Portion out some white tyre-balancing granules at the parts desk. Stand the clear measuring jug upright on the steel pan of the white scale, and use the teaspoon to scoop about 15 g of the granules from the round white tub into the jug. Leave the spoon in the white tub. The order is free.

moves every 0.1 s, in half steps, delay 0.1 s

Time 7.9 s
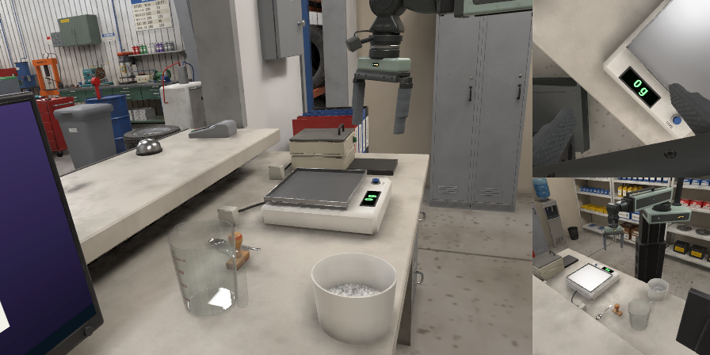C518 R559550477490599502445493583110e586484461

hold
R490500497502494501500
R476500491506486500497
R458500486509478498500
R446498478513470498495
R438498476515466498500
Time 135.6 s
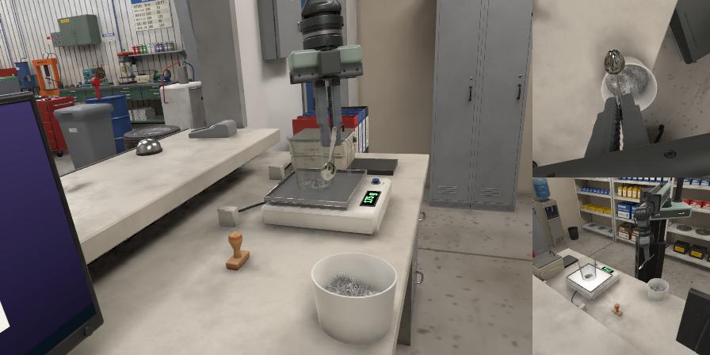C518 R524543411501599487600500508007e547476421

R517502405530486504500
R517498413526486505500
R517496428522488504500
R514496444518492503500
R509496469510496501500
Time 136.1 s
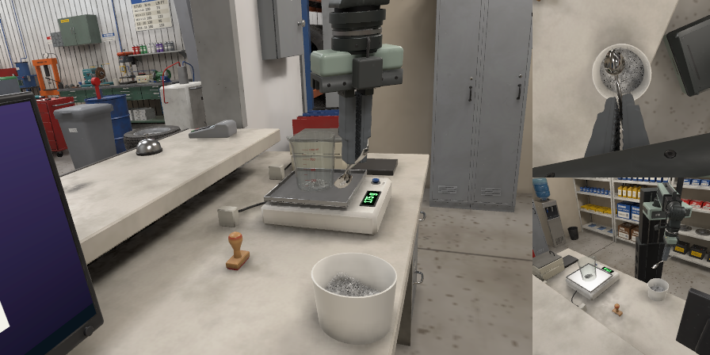C518 R528542388497599513598500520007e554476382

hold
R500500500
hold
hold
R500506500
R500516500e502516499
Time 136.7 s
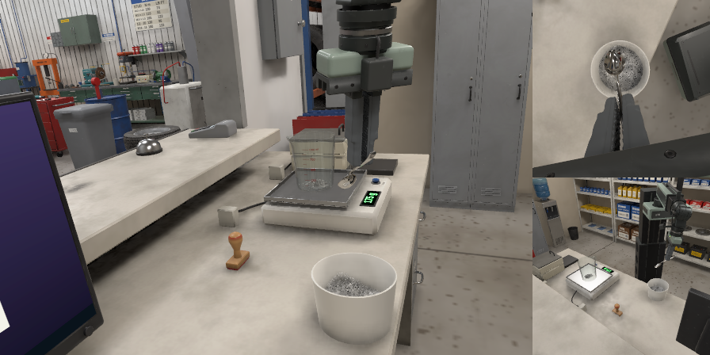C518 R528542386497599515598500521007e555476381

R500528500e502528499
R500538500e502538499
R500548500e502544501
R500556500e501546502
R500558500e501546504
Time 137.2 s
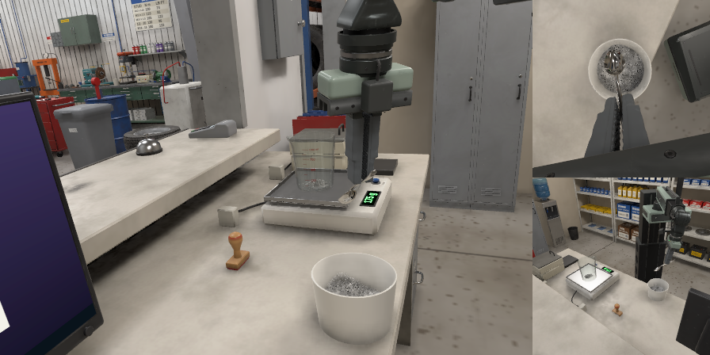C518 R528551386497599514598500521007e555486381

R499558502e501546502
R500558500e502546501
R500558500e502546501
R500558500e502546499
R500558500e502546501
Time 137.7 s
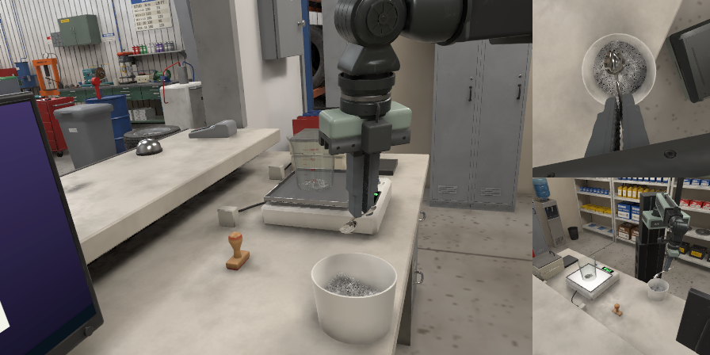C518 R528563386498599514598500521007e555496381

R500556500e502546499
R500558500e502546501
R500558500e502546501
R500558500e502546501
R500556500e502546499
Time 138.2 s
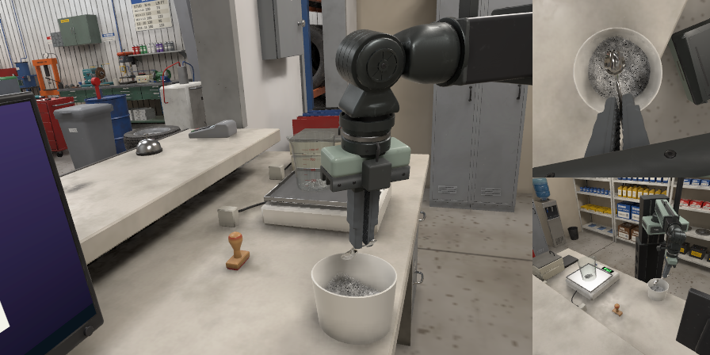C518 R528576386498599514598500521007e555511381

R500556500e502546499
R500558500e502546501
R500554500e502546499
R500546500e503546497
R500534500e503536497
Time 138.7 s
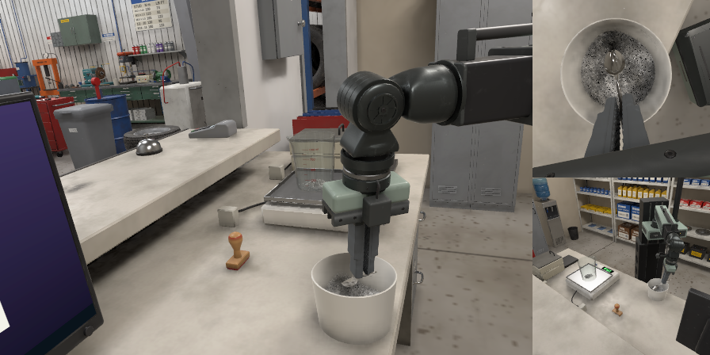C518 R528588386497599514598500521007e555521381

R502518501e502518499
hold
hold
hold
hold
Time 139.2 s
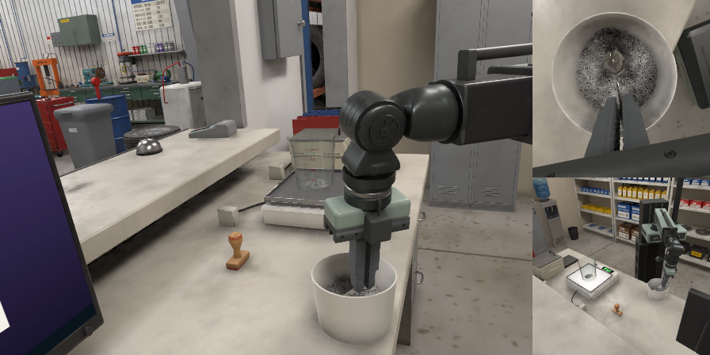C518 R529592386497599515598500521007e555526381

hold
hold
hold
hold
R500502500
R500506500
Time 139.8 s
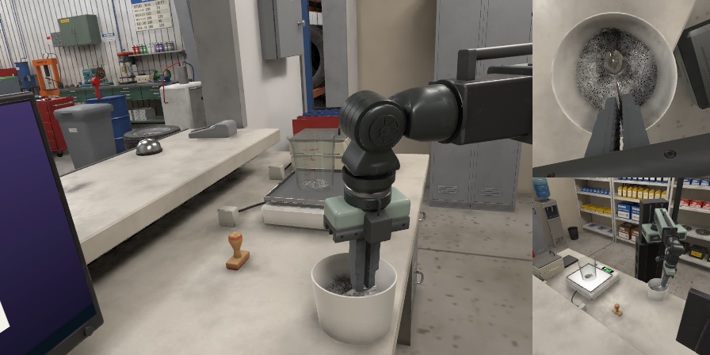C518 R529592386497599515598500521007e555526381

R500506500
hold
hold
hold
R500500500500500500521
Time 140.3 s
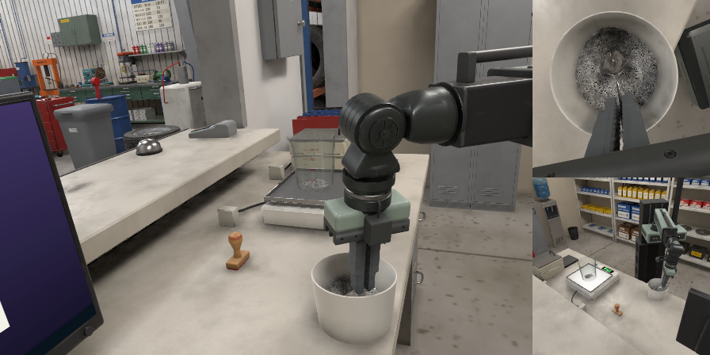C518 R529593386497599515598500521007e555527381

hold
hold
hold
hold
hold
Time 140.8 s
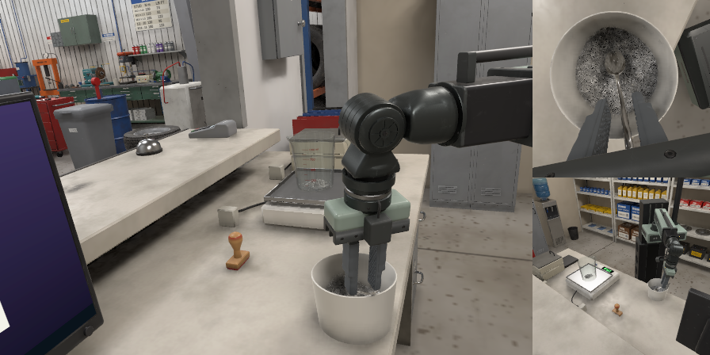C518 R529593386497599515598500521028e555527381

hold
hold
hold
hold
hold
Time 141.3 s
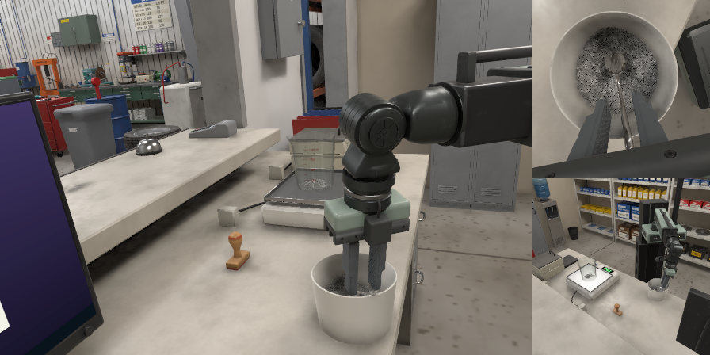C518 R529593386497599515598500521028e555527381

R500498500
R500488500e501488498
R500470500e501472498
R500454500e501458498
R500442500e501452496
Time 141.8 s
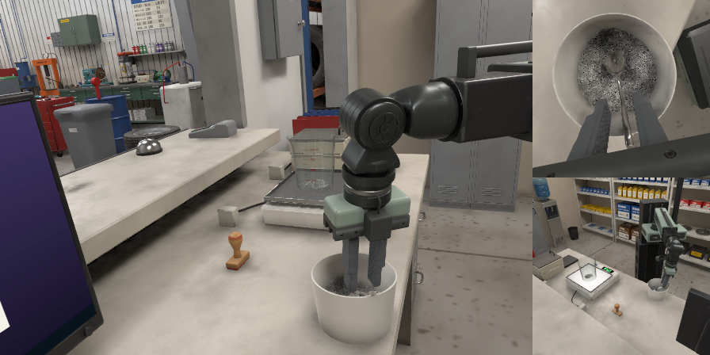C518 R529591386497599515598500521028e555524380

R500438500e502454494
R500440500e501454496
R500440500e502454499
R500442500e502454499
R500442500e502454501
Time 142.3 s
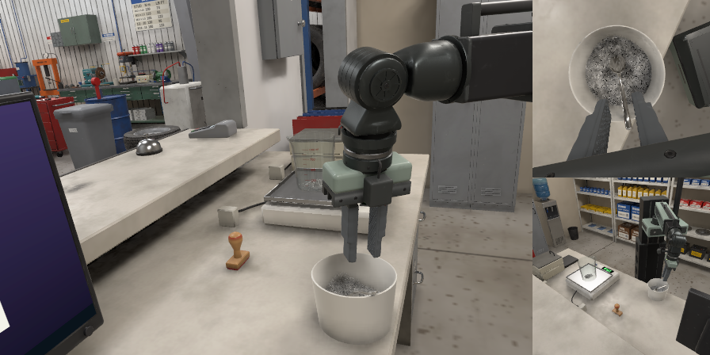C518 R529578386497599516598499521028e555512380

R500450500e501454502
R499464502e501464504
hold
hold
hold
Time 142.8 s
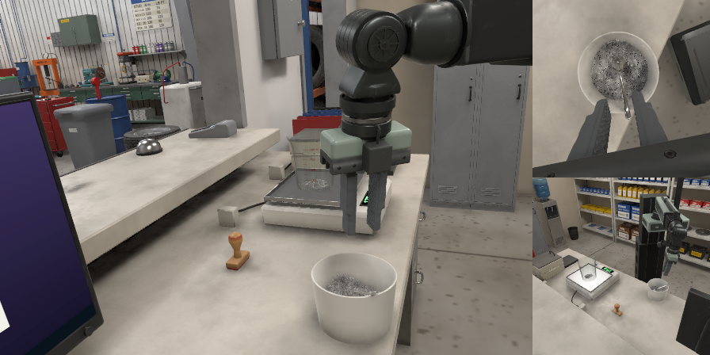C518 R528568387497599515598500521028e555502381

hold
hold
hold
hold
hold
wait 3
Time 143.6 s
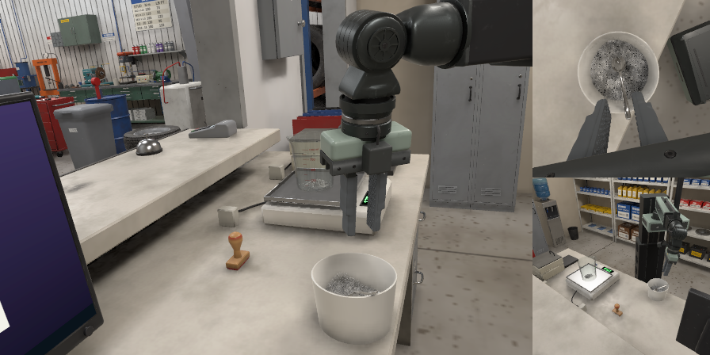C518 R528568386497599515598500521028e555502381

hold
hold
hold
hold
hold
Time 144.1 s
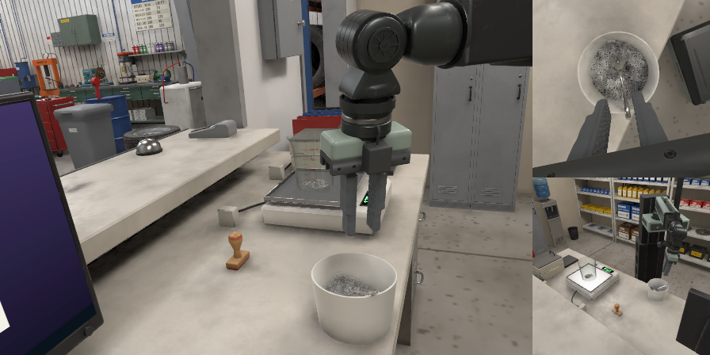C518 R528568386497599515598500521028e555502381

hold
hold
hold
hold
hold
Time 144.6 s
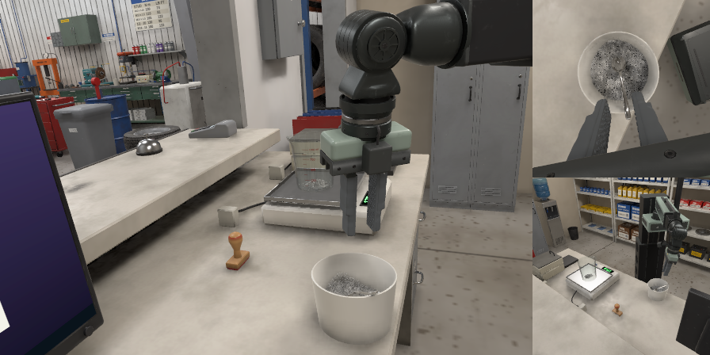C518 R528568386497599515598500521028e555502381

done
